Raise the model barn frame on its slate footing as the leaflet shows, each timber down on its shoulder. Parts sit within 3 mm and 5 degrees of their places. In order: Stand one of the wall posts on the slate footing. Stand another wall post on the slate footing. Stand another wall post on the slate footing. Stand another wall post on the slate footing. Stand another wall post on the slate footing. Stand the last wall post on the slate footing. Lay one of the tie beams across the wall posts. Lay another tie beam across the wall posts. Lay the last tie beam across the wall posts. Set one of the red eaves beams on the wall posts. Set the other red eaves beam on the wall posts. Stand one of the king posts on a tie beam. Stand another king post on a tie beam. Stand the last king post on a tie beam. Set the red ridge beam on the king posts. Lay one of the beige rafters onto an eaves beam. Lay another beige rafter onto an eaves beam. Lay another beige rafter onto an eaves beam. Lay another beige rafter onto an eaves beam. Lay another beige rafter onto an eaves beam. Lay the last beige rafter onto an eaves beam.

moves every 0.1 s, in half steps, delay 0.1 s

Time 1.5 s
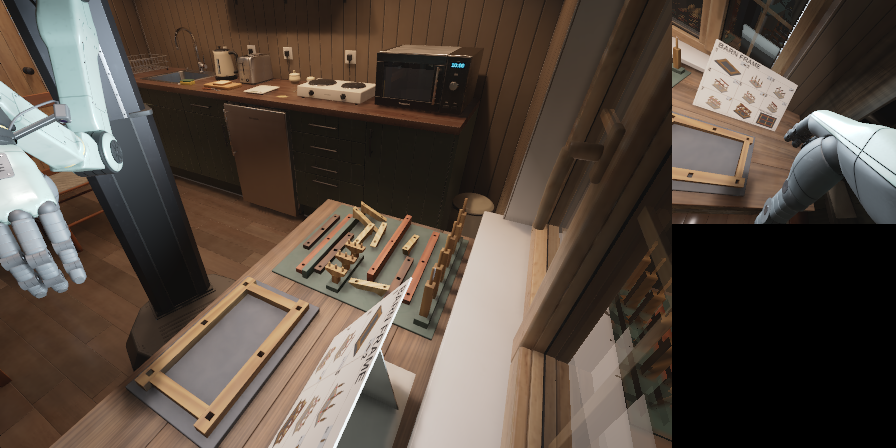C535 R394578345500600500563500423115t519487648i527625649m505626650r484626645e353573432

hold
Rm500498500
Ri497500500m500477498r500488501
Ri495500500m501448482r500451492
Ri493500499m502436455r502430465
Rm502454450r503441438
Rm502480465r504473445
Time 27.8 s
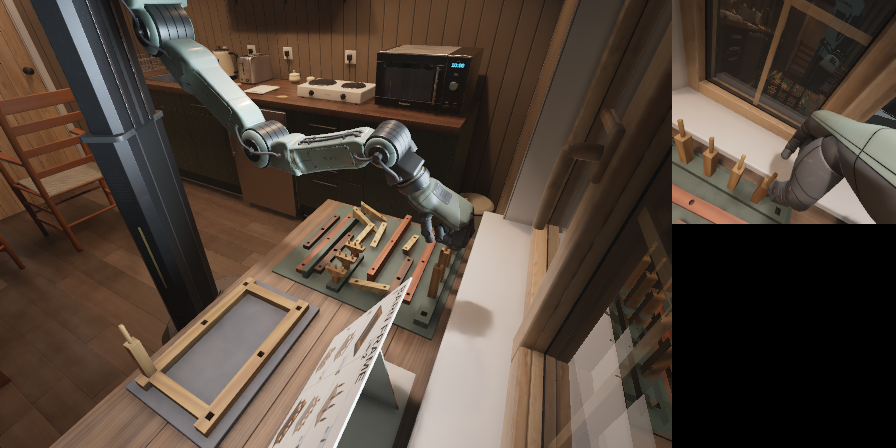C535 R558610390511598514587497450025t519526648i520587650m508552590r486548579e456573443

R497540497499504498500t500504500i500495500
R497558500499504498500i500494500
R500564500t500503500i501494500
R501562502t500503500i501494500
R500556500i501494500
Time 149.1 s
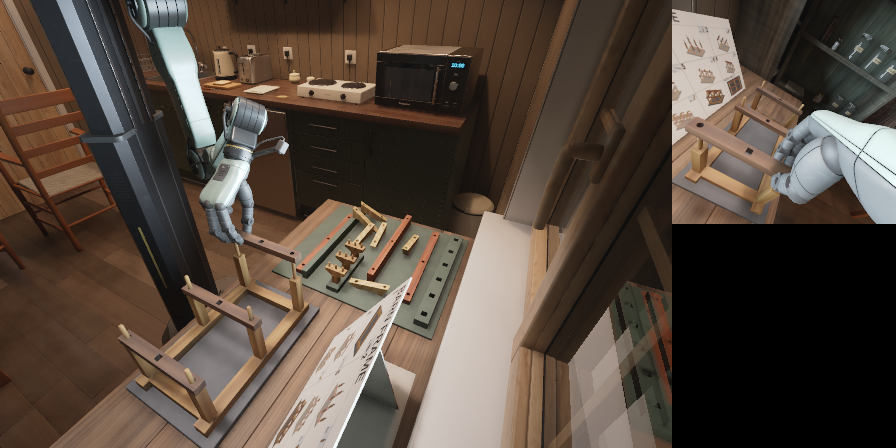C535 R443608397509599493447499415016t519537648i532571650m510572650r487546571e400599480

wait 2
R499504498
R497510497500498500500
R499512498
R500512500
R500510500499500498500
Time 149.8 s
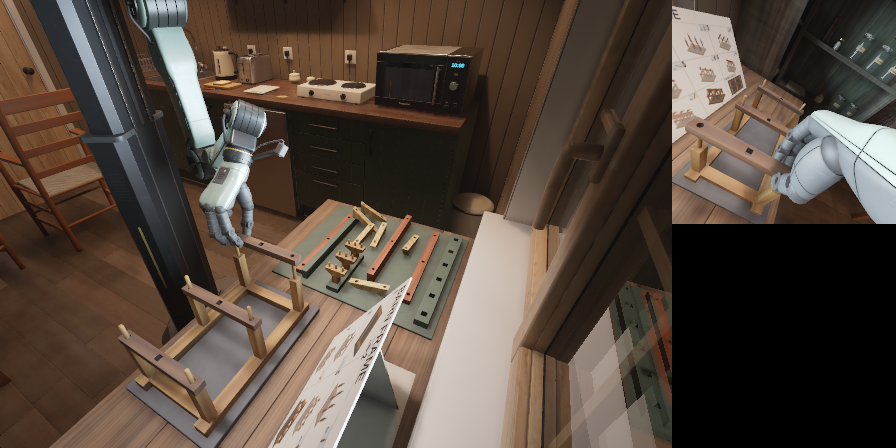C535 R443610397509599494447499415016t519537648i532571650m510572650r487546571e399600481

R500508500
hold
hold
hold
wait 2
R500510500
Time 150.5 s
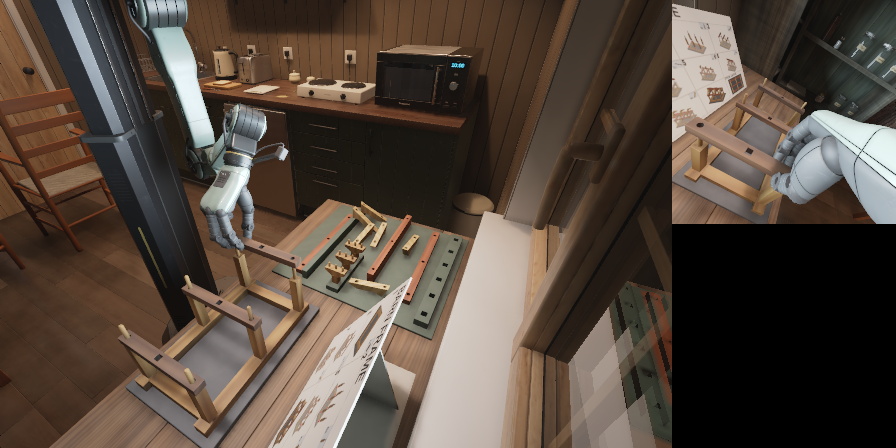C535 R443612397510599493447499415016t519537648i532571650m510572650r487546571e398600482

R500522500
R500534500
R498540501
R498534501
R500524500
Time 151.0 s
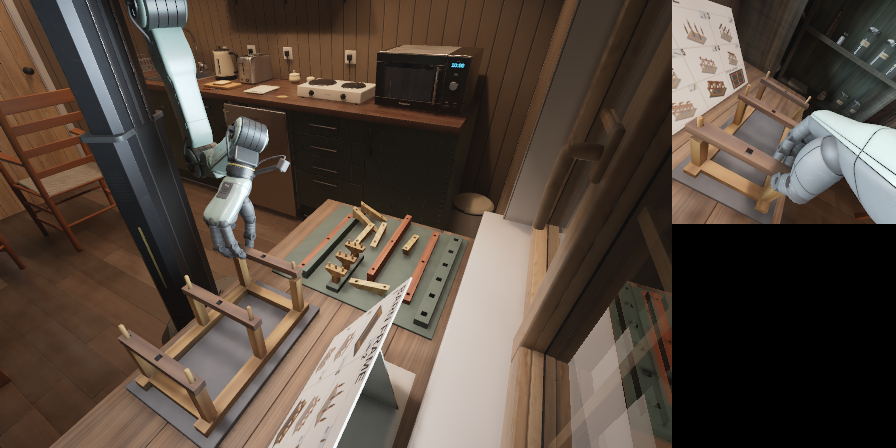C535 R443619397510599493447500415016t519537648i532571650m510572650r487546571e396600484

R500518500
R500512500
hold
hold
hold
Rt502517495i498490497m499492497
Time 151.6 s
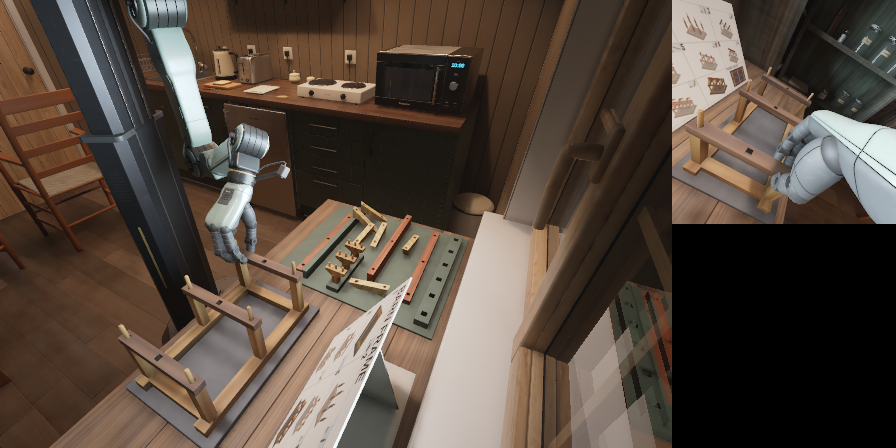C535 R443622397510599493447499415016t519537648i532571650m510572649r487546571e394600486

Rt501500500i500499500m500499500
Rt500499500i500501500m500501500
hold
Rt500501500i500501500m500501500
Rt500500499i500501500m500501500
Rt500496500i500505500m500505500
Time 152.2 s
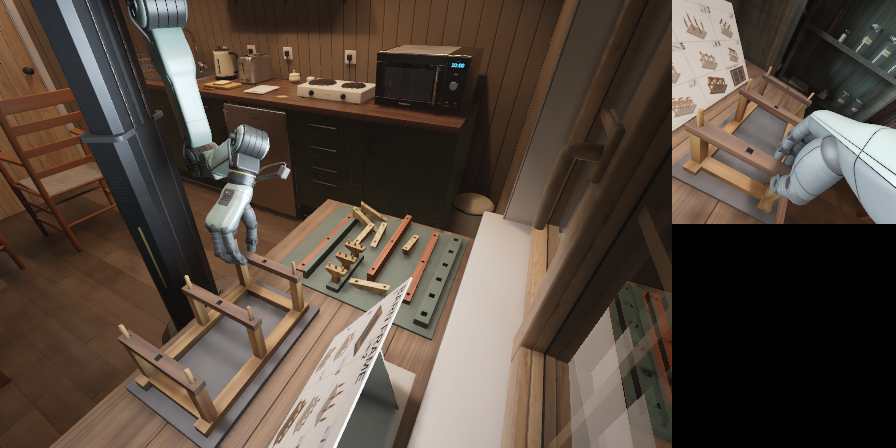C535 R443623397510599493447499415021t519534649i532573651m510575650r487546571e394600486

R500498500t500493500i499511499m499509500r500501504
R500490500t500491500i499511499m499510500r500501505
R501482502t500495500m499506500r500501505
R504470502t500499500r500502505
R510458502501498502500
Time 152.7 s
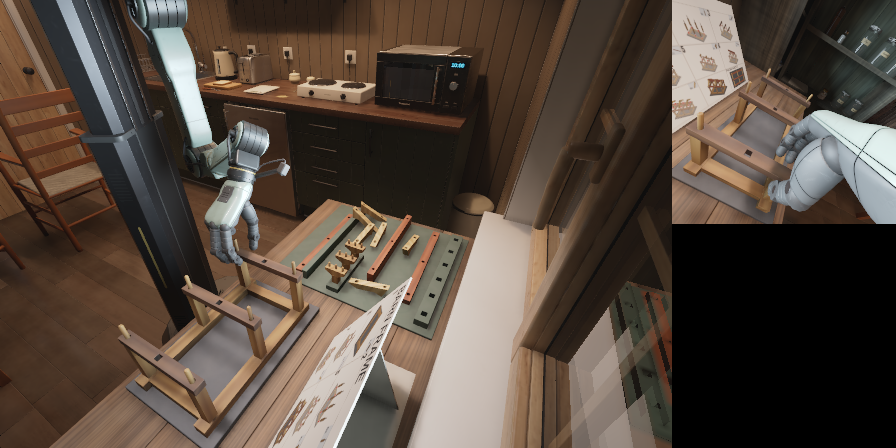C535 R443620397510599493447499415040t519526649i531585650m509585650r486547576e395600485

R533452509503490503500
R558454514504480505500
R575468518505472506500r500500501
R582484520504468507500
R582496520504466507500
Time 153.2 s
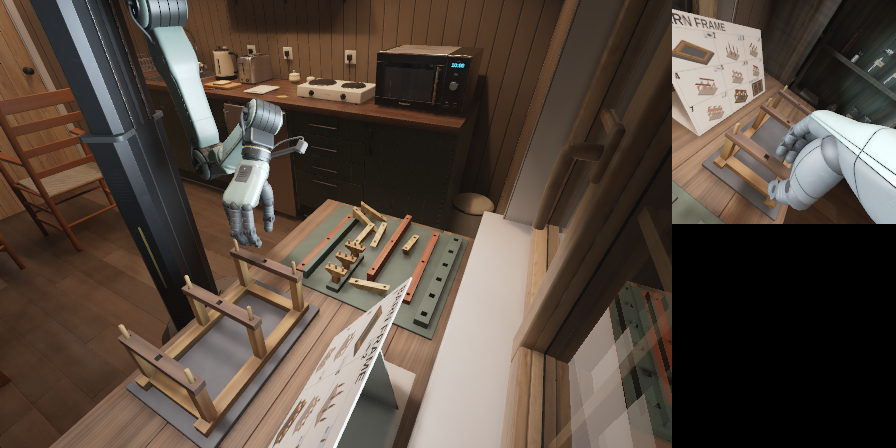C535 R459609401506600497465499406039t519527649i531585650m508585650r486548580e405598478

R582504520502464506500
R582508520502464506500
R582512520501466507500
R583514521501466507500
R583516521501464507500
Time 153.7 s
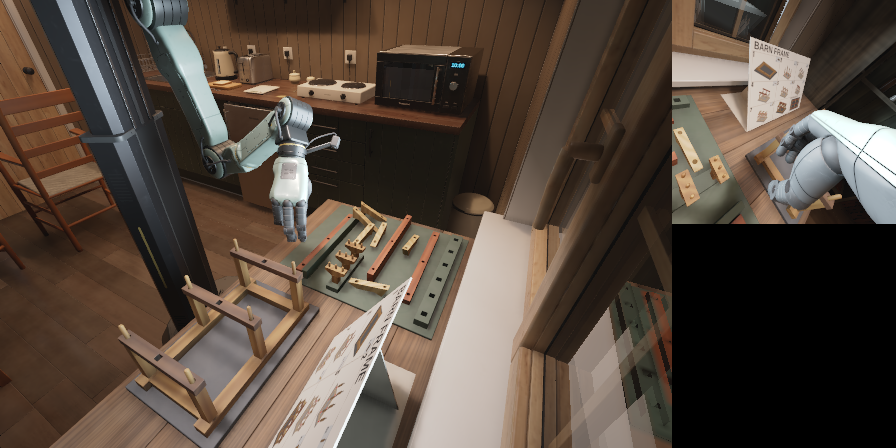C535 R481611407498600500498500400039t519527649i531585650m508585650r486548580e414596476

R581514521501464507500
R581516521500466506500
R581516521498466507500
R581516521498464507500
R582516523497464505500
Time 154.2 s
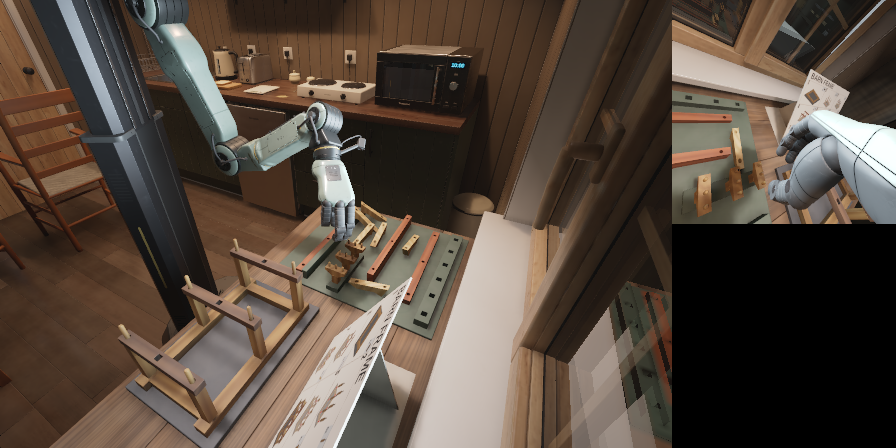C535 R503616412490599497531500405039t519527649i531585650m508585650r486548580e424593475

R582516523497466505500
R581516521497466505500
R581516521497466505500
R581518521497464505500
R581522521495464504500
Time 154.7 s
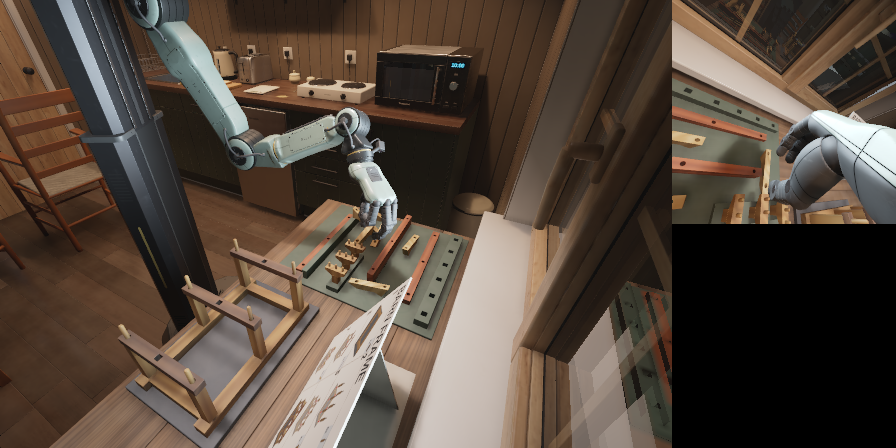C535 R526620418484598489560501420039t519527649i531585650m508585650r486548580e436587474

R579524522494466502500
R576528522493466504500
R576534522493464504500
R574544519494466502500
R560554515496476501500
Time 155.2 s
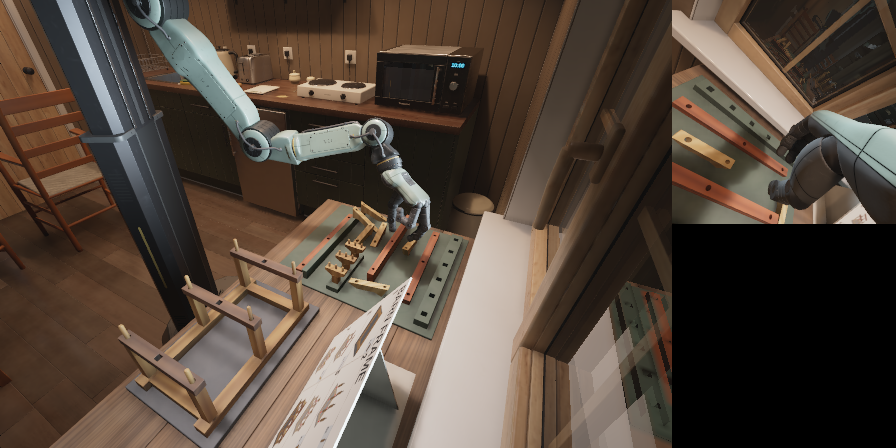C535 R547629424484596478583501444039t519527649i531585650m508585650r486548580e447581474

R544558512497486500500
R524548506500492497500
R506534500
R497518497500500497500
hold
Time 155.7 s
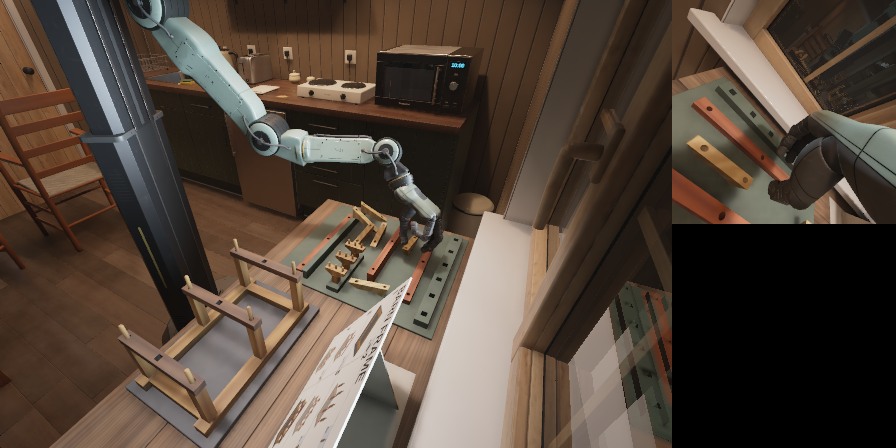C535 R553639425486596476587500450039t519527649i531585650m508585650r486548580e450578474

hold
hold
hold
R500512500
R500526500
R499534498
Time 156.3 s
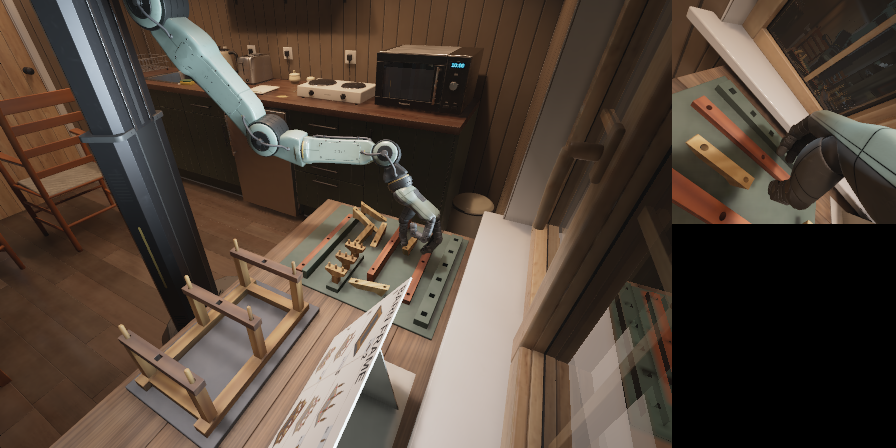C535 R553641425486596476587500450039t519527649i531585650m508585650r486548580e451578474

R500536500
R500532500
R500524500
R500516500
R500510500
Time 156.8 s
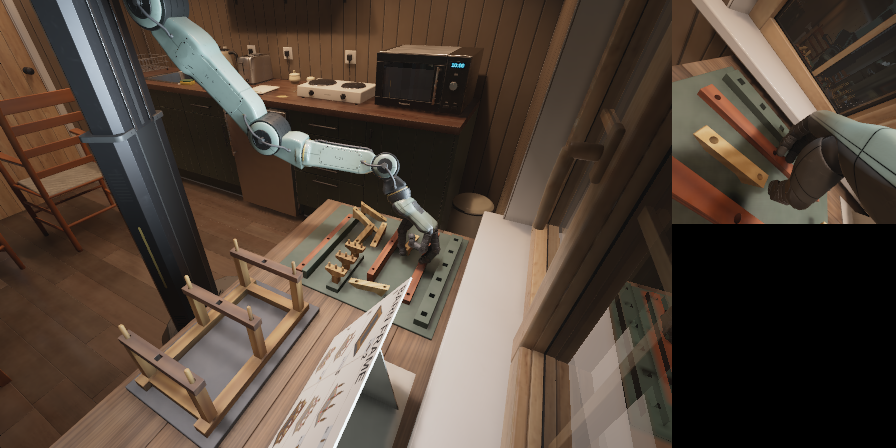C535 R553650425486596476587500450039t519527649i531585650m508585650r486548580e452576474

hold
R497504503
R491504511
R486504520i500500501
R482504523
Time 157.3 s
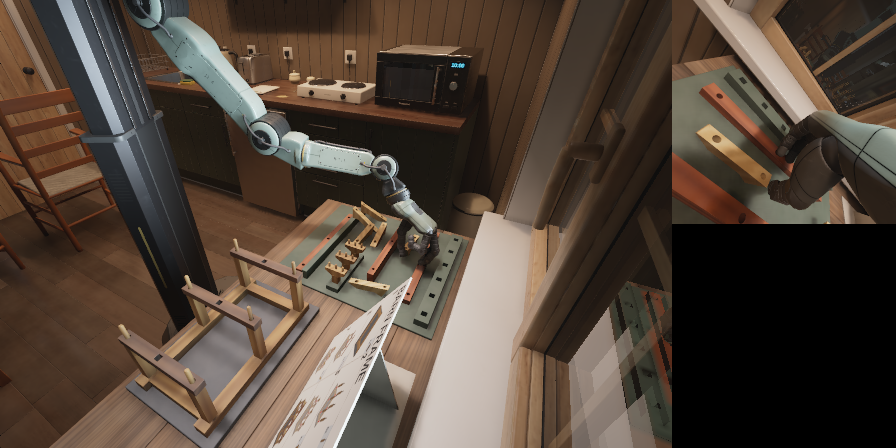C535 R552650427487596476587500450039t519527649i531586650m508585650r486548580e450578475

R484504521
R490504516
Ri501496499
R498498501
R498492501
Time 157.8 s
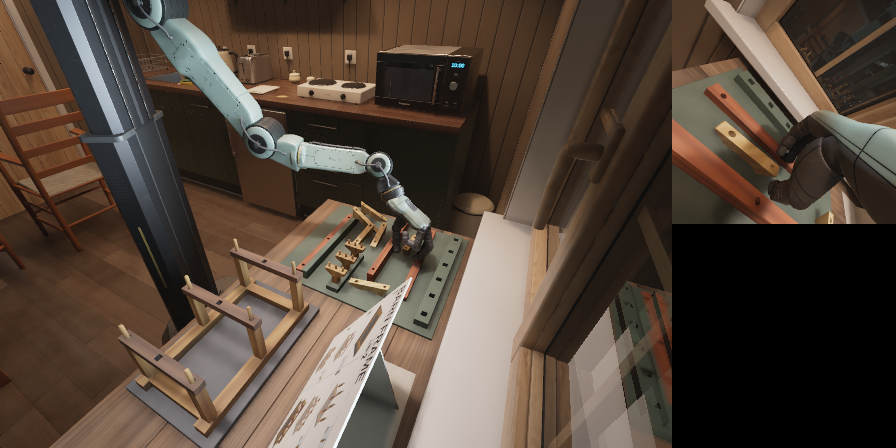C535 R550650430487596476587499450039t519527649i531586650m508585650r486548580e447581477

R500482497503500500500
R502474493506500498500i499500500
R509478482515498493500i499501500
R511486473522496489500
R513490466525496487500
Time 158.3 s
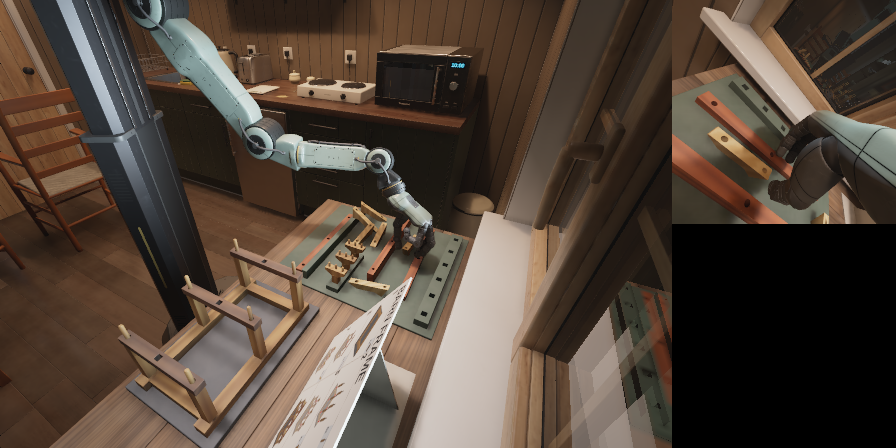C535 R551646429489598481587500450039t519527649i531584650m508585650r486548580e447581475

R513492466524498488500
R509496474518498490500
R507500484512498493500
R504500492
hold
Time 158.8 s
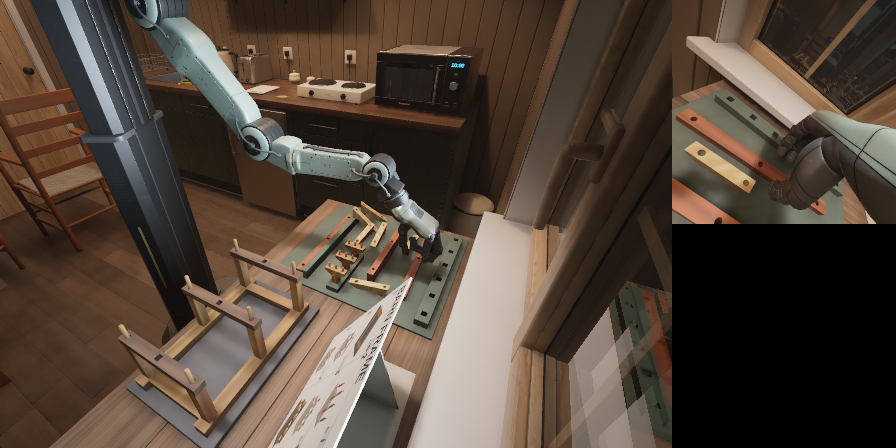C535 R554644421499600500588501453039t519527649i530585650m508585650r486548580e448577466

hold
hold
hold
R502518499t500504500i500497500m500496500
R500534497500498500500t500505500i500495500m500495500
R500540497t500505500m500495500
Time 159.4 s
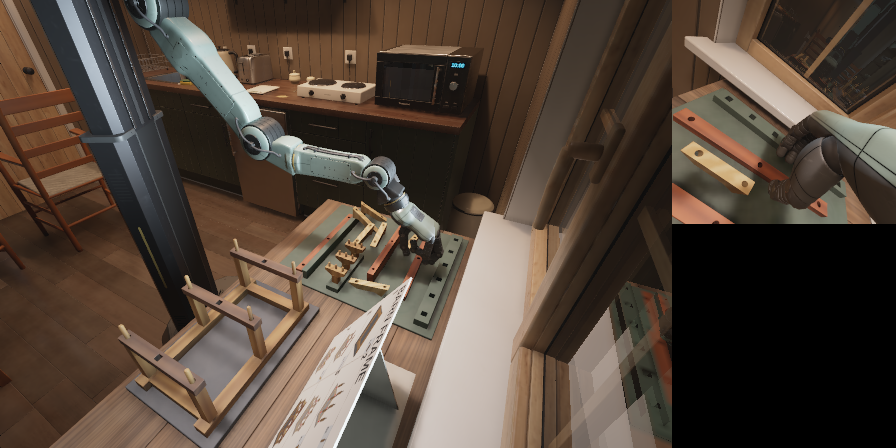C535 R555648421499600500589501454033t519530649i530582650m508582650r486548580e448577465

R502538499t500504500i500495500m500495500
R500528500t500504500i500495500m500495500
R498518501t500504500i500495500m500495500
Rt500504500i500495500m500495500
Rt500504500i500495500m500495500
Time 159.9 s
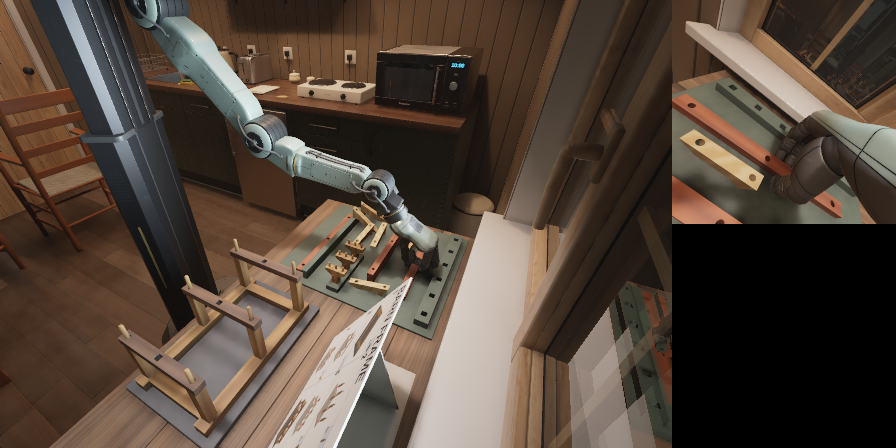C535 R555654421500600500589501454021t520535649i531575650m508575650r486548580e450575465

Rt499500500i500495500m500499500
R500504500t500507498i500497499m499497498r500500499
Rt502520494i499492497m499491496r500500497
Rt504533488i498487495m499486494r500500496
R498496501t504534487i497485494m499485493r500500496
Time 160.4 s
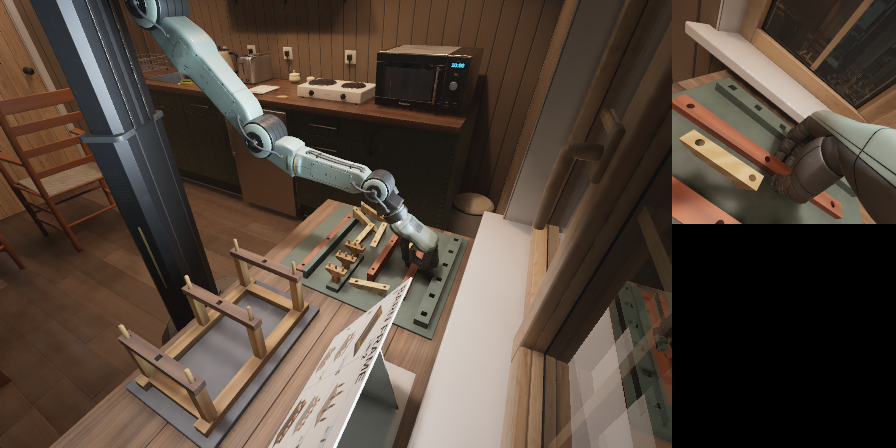C535 R555654421500600500589500454017t520537648i531573650m508573650r486548578e450575464

R498486501i497484494m499484493r500500496
R500472500r500500497
R500464500i498483494r500501497
R500466500r500501497
R500474500
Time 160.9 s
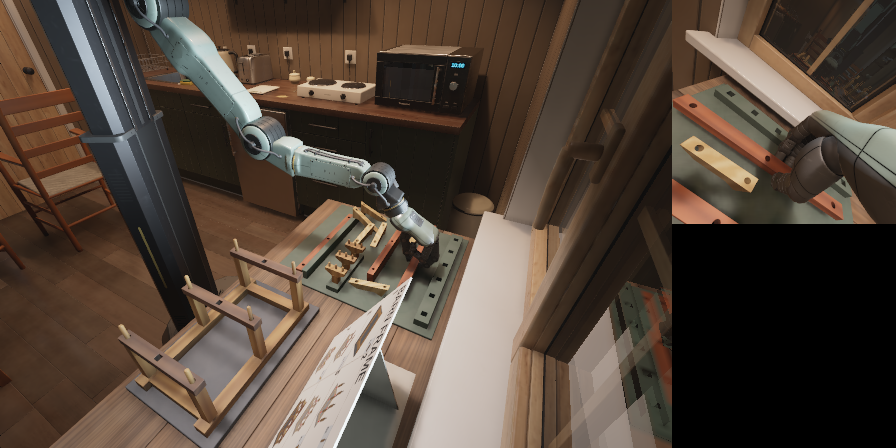C535 R554648421500600500589500454016t520538648i531573650m508573650r486549572e448577465

R500486500r500501497
hold
hold
Rr500496501
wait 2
Rr500499501
hold
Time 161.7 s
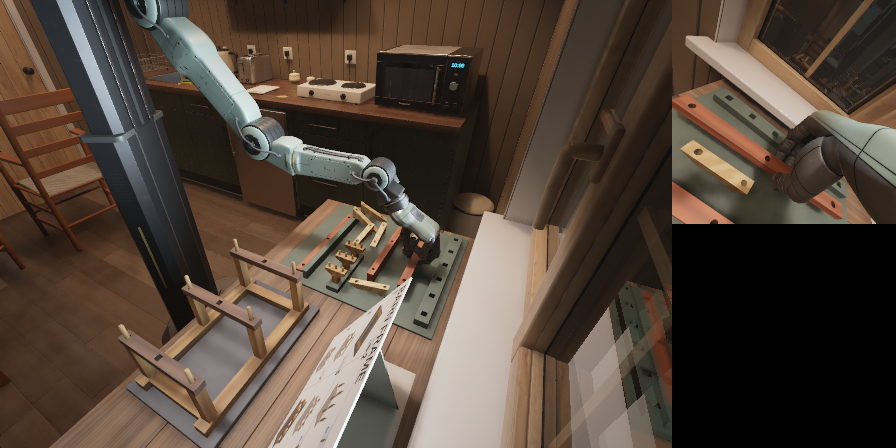C535 R554646421499600500589501454016t520538648i531573650m508573650r487546571e448577465

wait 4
R496486495
R488472489
R469462476
R449456462
R435456450
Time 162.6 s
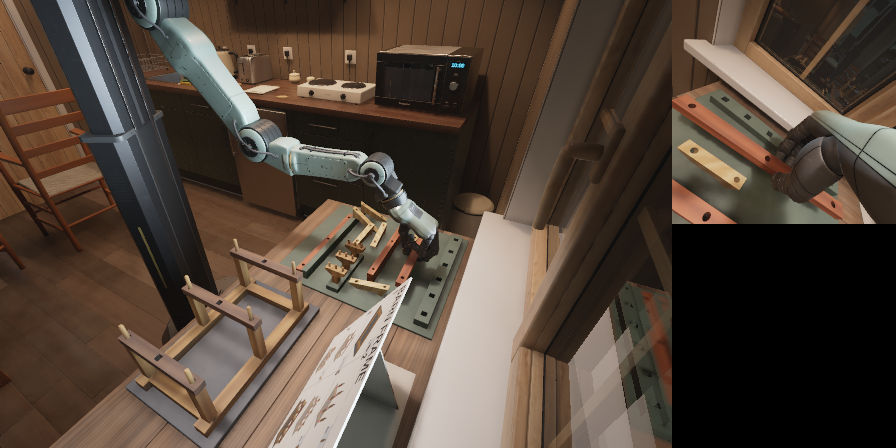C535 R550640417500600500589500454016t520538648i531573650m508573650r487546571e443581465

R428458443
R424462438
R422464438
R422466438500502500500
R422468438
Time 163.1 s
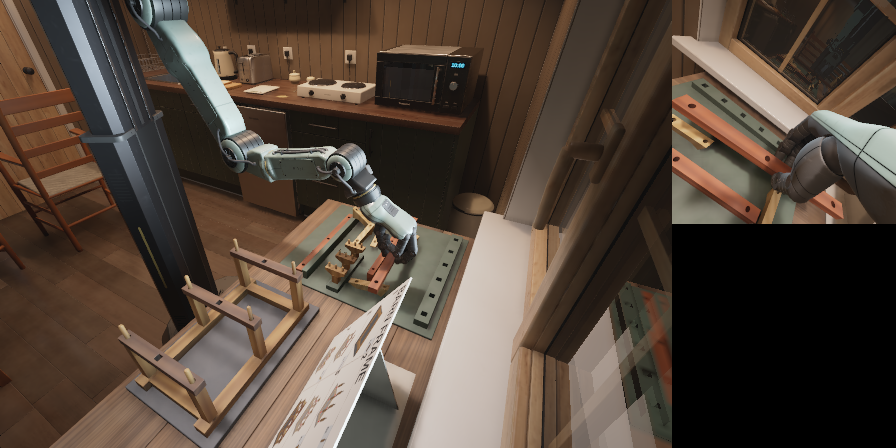C535 R530629401500600500589500454016t520538648i531573650m508573650r487546571e431586461

R420470436
R419470438501500502500
R420470436
R422470438
R423470439
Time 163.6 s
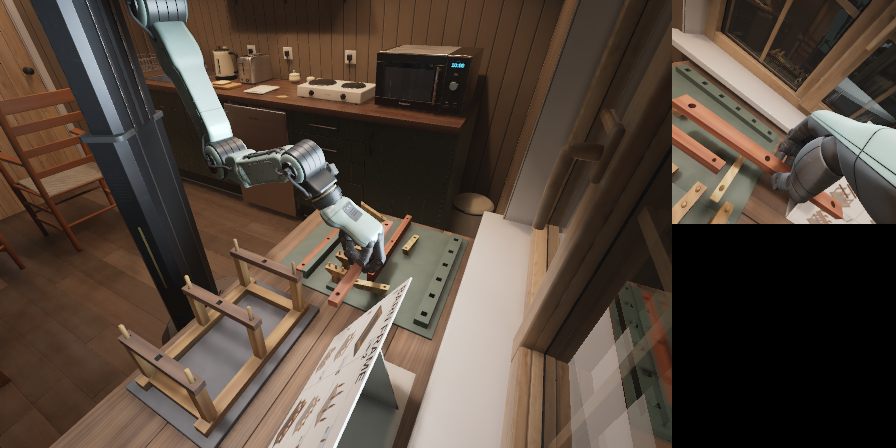C535 R508621384501600500588500453016t520538648i531573650m508573650r487546571e422587454

R422468438501502502500
R423468437
R423468437
R422470438
R420470439
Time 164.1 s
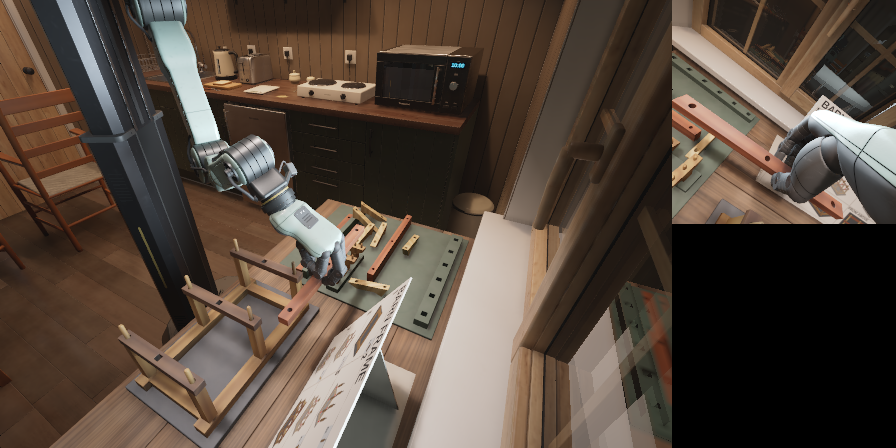C535 R488613369500600500588500452016t520538648i531573650m508573650r487546571e417586447

R420470439502500499500
R423472439
R422476438500502500500
R422480438
R431492446
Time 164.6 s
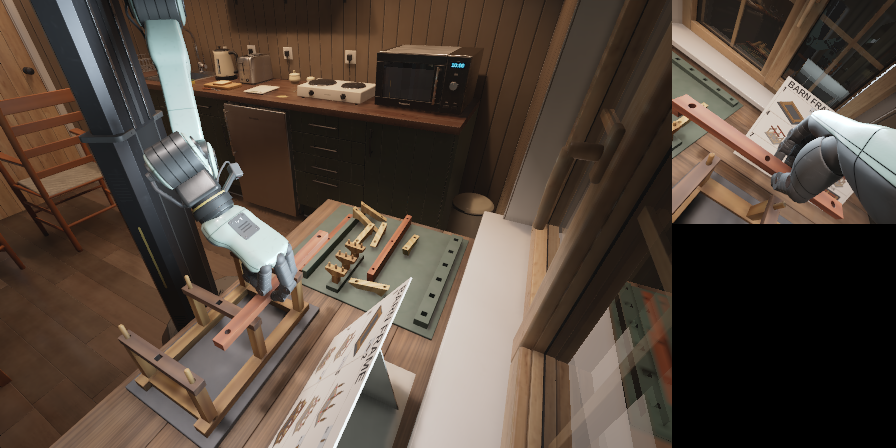C535 R466605352501600501588499452016t520538648i531573650m508573650r487546571e409581436

R445504457
R469518476
R491522492
R500516500
hold
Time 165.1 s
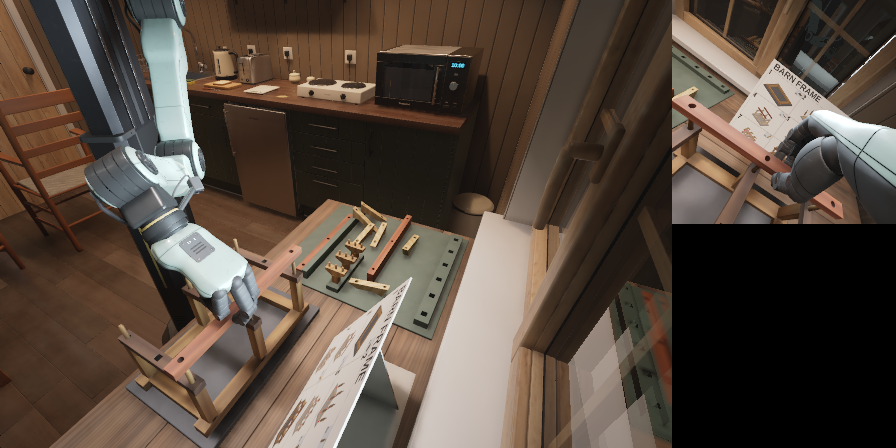C535 R454608342501600501588500452016t520538648i531573650m508573650r487546571e404579431

hold
hold
hold
hold
hold
R498502501
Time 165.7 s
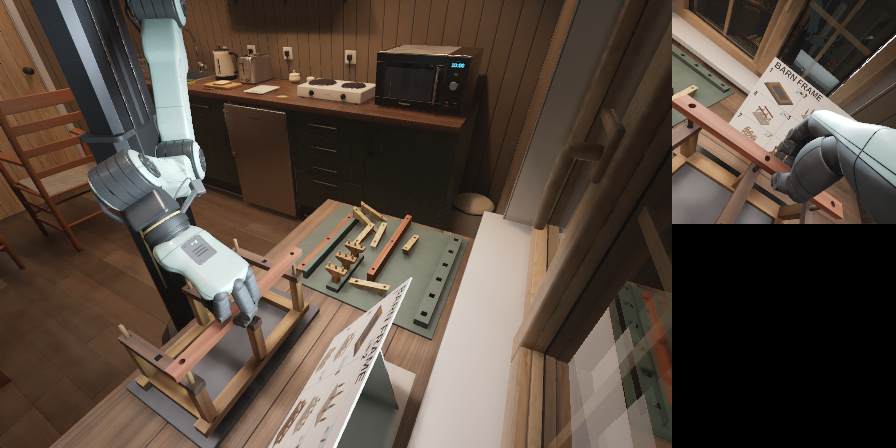C535 R454608342501600501588500452016t520538648i531573650m508573650r487546571e404579431

R498508501
R500512500
R500512500
R501510502
R501508502
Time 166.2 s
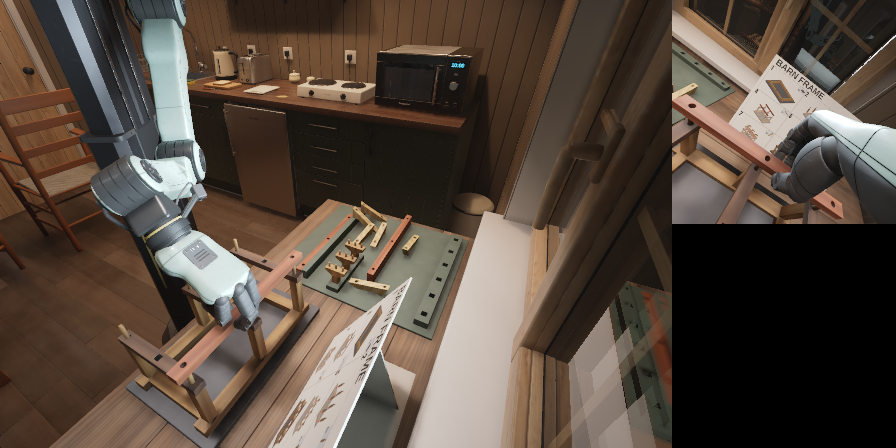C535 R454611342501600501588500452016t520538648i531573650m508573650r487546571e404579431

hold
hold
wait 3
R498510501
R498522501
R500528500
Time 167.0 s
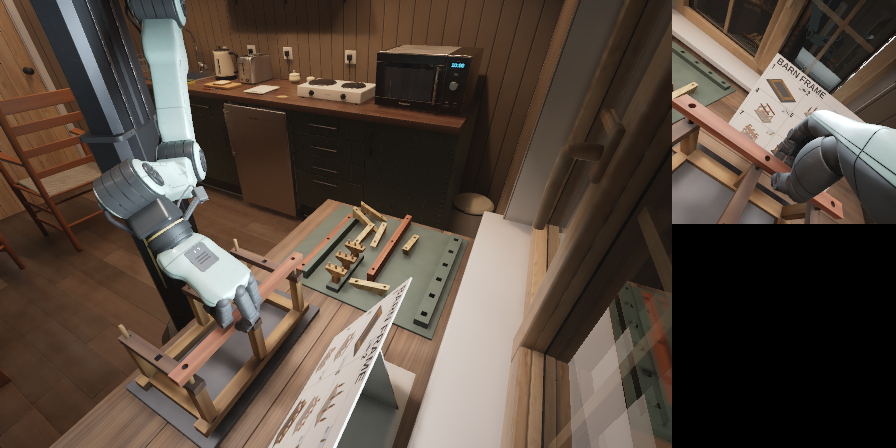C535 R454613343501600501588500452016t520538648i531573650m508573650r487546571e404580432

R500526500
R500520500
R500512500
hold
hold
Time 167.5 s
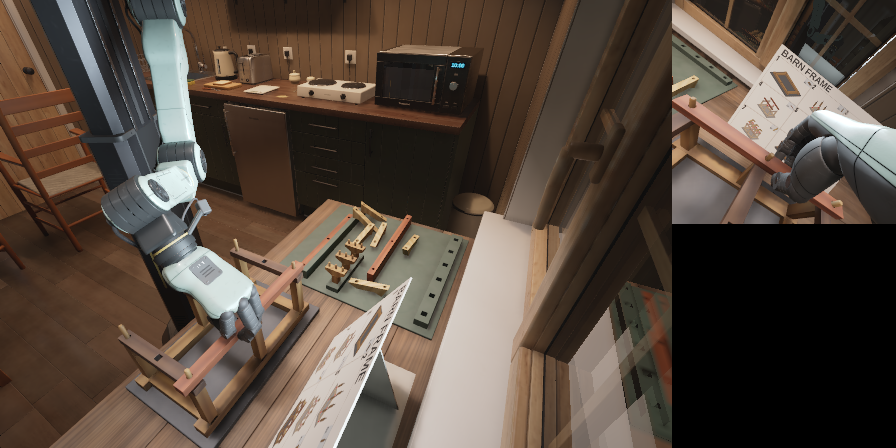C535 R454618342501600501588500452016t520538648i531573650m508573650r487546571e404581433

hold
Rt502517495i499491497m500492497
Rt500501500i500500501m500499500
Rt500499500i500501500m500501500
hold
Rt500500499i500501499m500501499
Rt500500499m500501500
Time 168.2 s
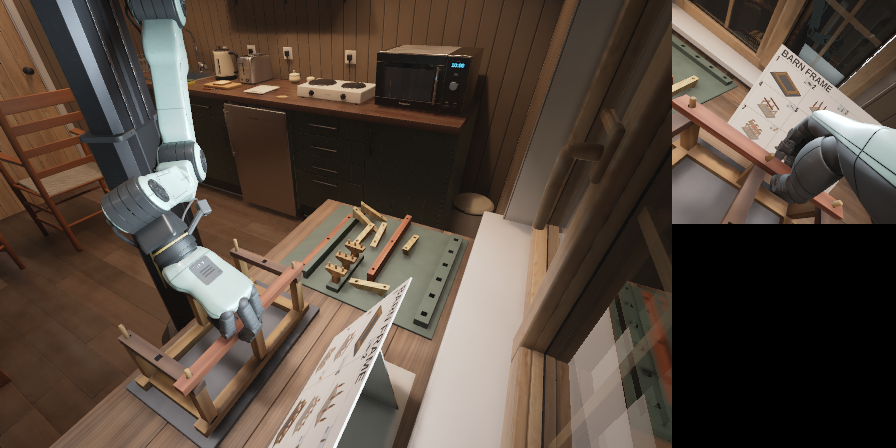C535 R454619343501600501588500452020t520535649i531574650m508574650r487546571e404581433

Rt500496500i500505500m500505500
R500498500t500492500i500509500m500509500r500501504
R500490500t500491500i500509500m500509500r500501505
R500480500t500495500r500501506
R501468504r500502505
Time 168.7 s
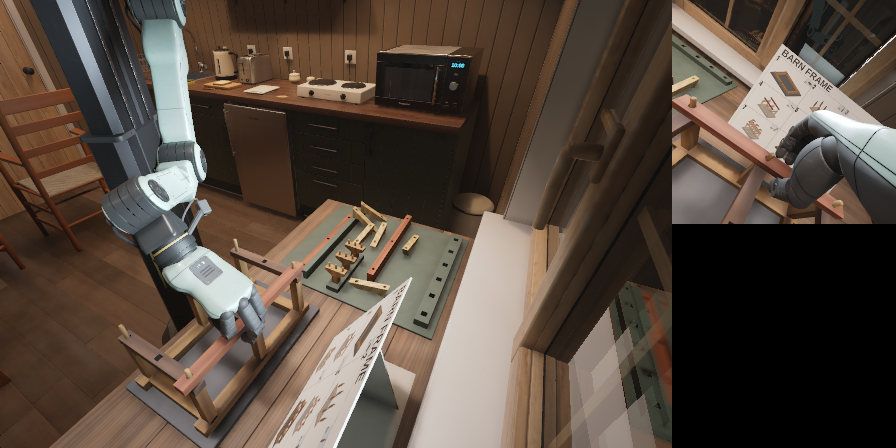C535 R454617343501600501588500452038t519527648i531584650m508584650r486547575e404580433

R502456512
R508448535498502501500t500501500
R517448561497504500500
R524460584496508501500
R526474599494510502500
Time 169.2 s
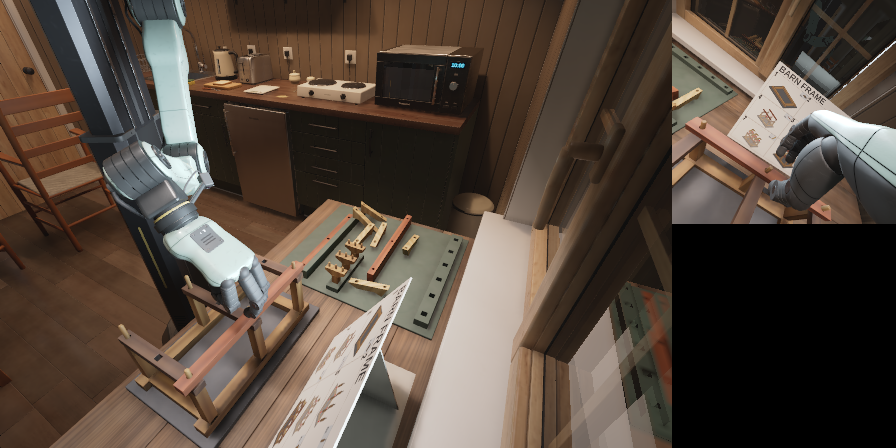C535 R457605352501600498586498449039t519527648i531585650m508585650r486548579e405585441

R526488606493510501500
R528498607493508501500
R529504606494508502500
R529508606494510502500
R529508606494510502500
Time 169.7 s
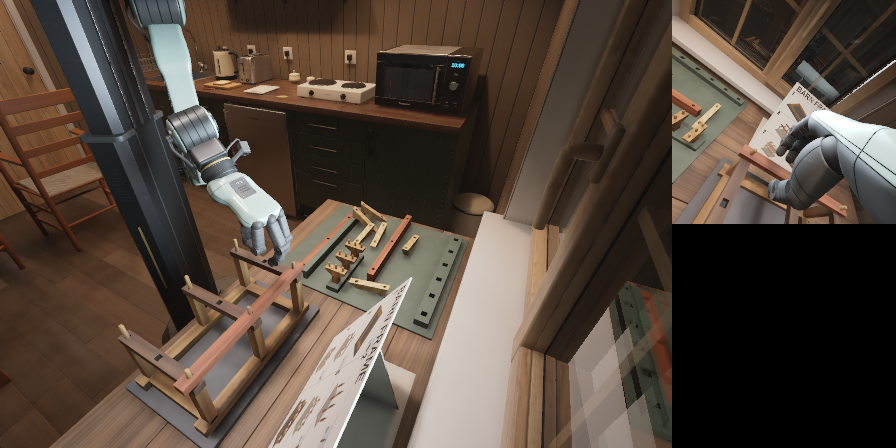C535 R464603380499600491581495442039t519527648i531585650m508585650r486548579e404596465

R528508605496508501500
R528508605493508501500
R527510603493510501500
R525510602494508502500
R526508596494508502500
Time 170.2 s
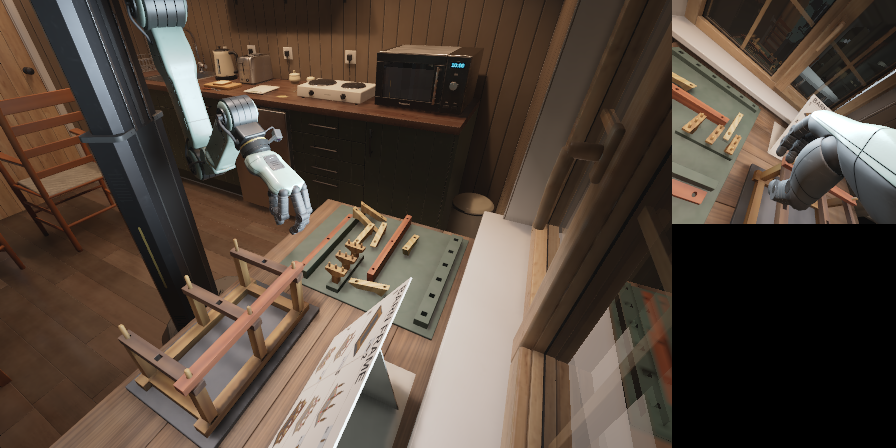C535 R472605409497599484575492435039t519527648i531585650m508585650r486548579e397600484

R525510592496508501500
R522512586496508501500
R522518586495508504500
R522524586495506504500
R524534584496506501500
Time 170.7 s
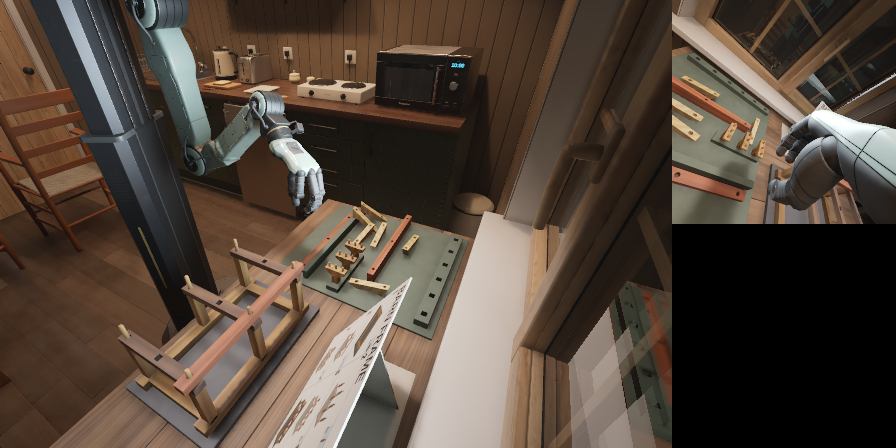C535 R478608433493597478570489429039t519527648i531585650m508585650r486548579e390601492

R523546583494508502500
R520562580495508504500
R518578568495508504500
R514588551496508501500
R509586532498504501500
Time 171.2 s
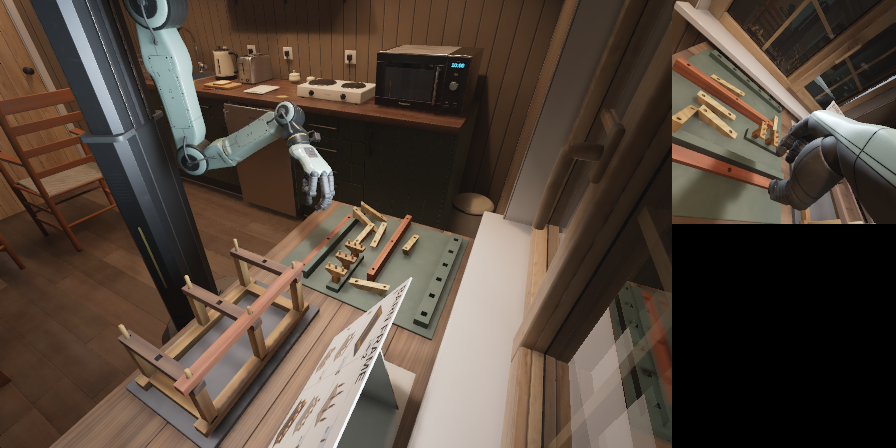C535 R483622452489596473565487425039t519527648i531585650m508585650r486548579e386601492

R504576515498502501500
R501556504
R498534501
R500514500
hold
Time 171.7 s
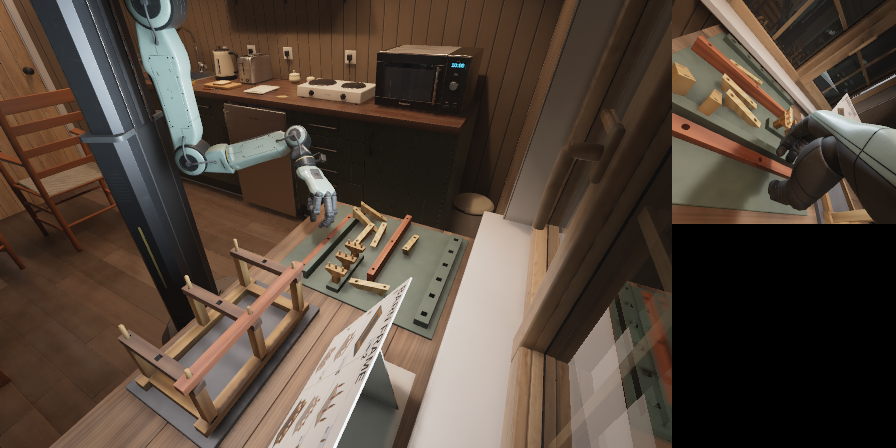C535 R484641457487595471563486424039t519527648i531585650m508585650r486548579e384601492

hold
hold
hold
R500512500
R500524500502500499500
R500532500
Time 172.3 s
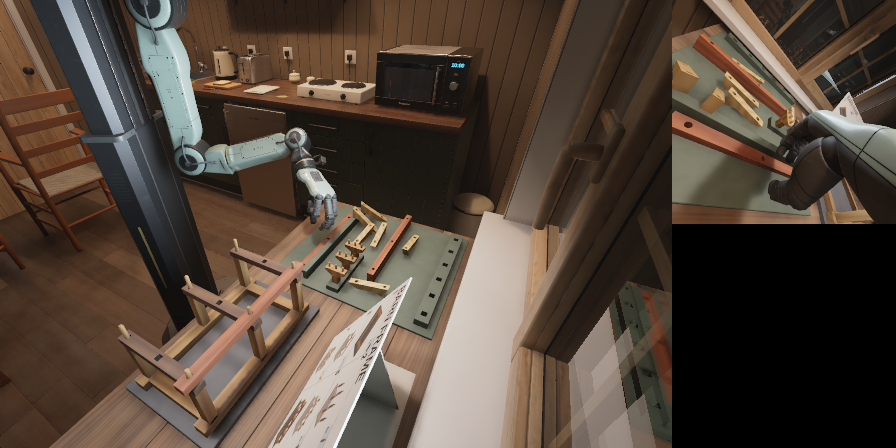C535 R485643457488595472564486424039t519527648i531585650m508585650r486548579e384600492

R500536500
R500532500
R500522500
R500514500
R500510500
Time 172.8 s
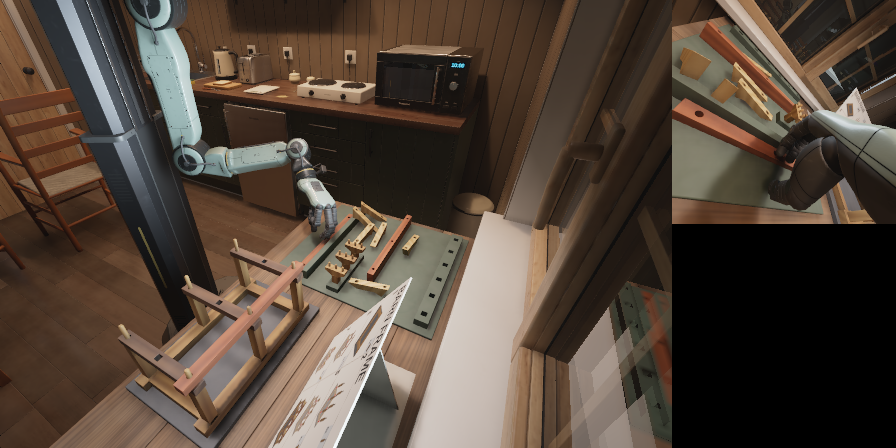C535 R485651457488595472563486424039t519527648i531585650m508585650r486548579e383600492

R500506500
R500502503
R498502513
R497502524
R497500534
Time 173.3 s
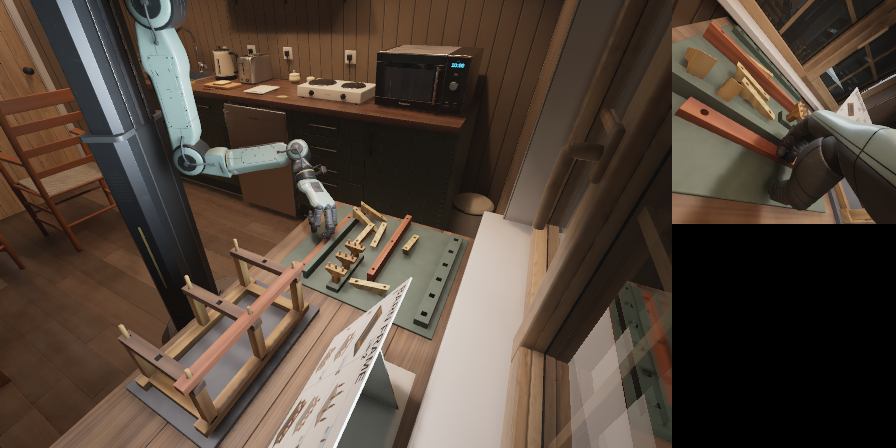C535 R485651460488595472563486424039t519527648i531586650m508585650r486548579e383600492

R497500539
R497502539i499499500
R497502539
R497502539
R497500539i500498500
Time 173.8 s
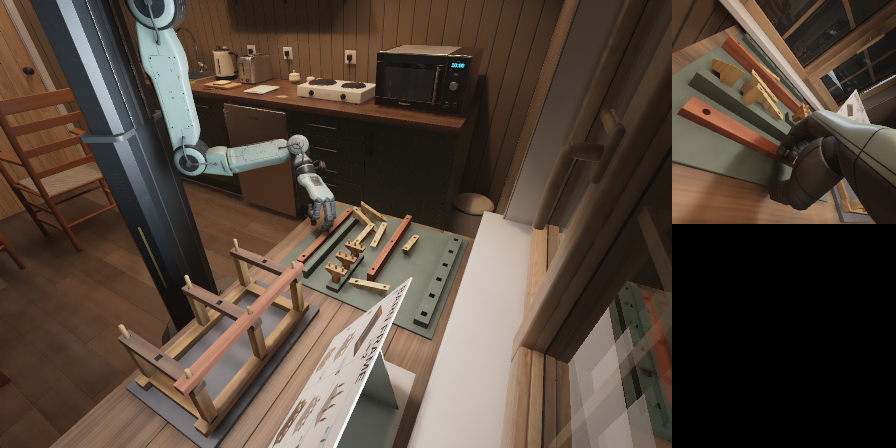C535 R484651470488595472563485424039t519527648i530586650m508585650r486548579e383600491

R497500534i501497500
R498502525
R500502513
R501500504i500497499
R500496500
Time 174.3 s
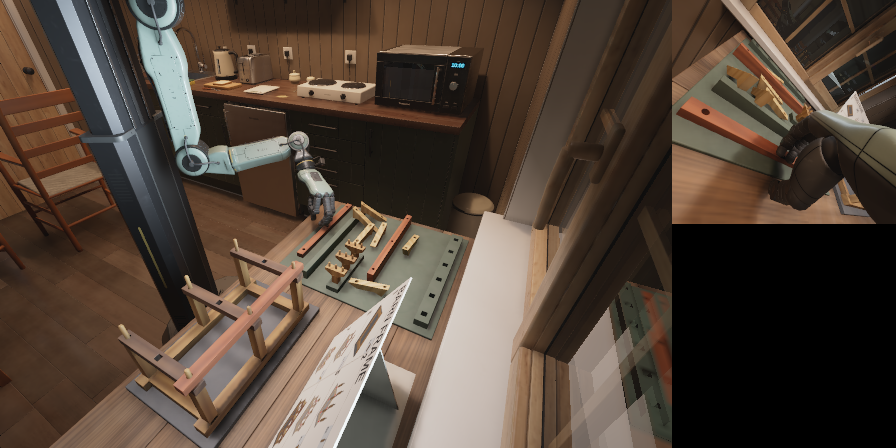C535 R483651476488595472563485424039t519527648i531585650m508585650r486548579e384600491

R500490500
R500480497503498500500i500501500
R502474493504494499500
R503478482509486498500
R505484475514478498500
